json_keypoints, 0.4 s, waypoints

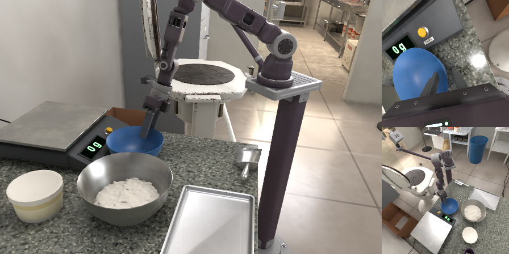R 530 -179 49, 35 -1 -94, -78 -56 -28, 40. Camera 965 704 591, -51 -72 -46, -83 56 5
{"arm": {"points": [488.1, -178.0, 161.8, 553.1, -162.0, 57.7, 506.2, -196.0, 40.8]}}

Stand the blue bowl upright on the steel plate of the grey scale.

{"arm": {"points": [488.0, -178.0, 161.8, 537.5, -173.3, 52.1, 521.7, -184.7, 46.4]}}
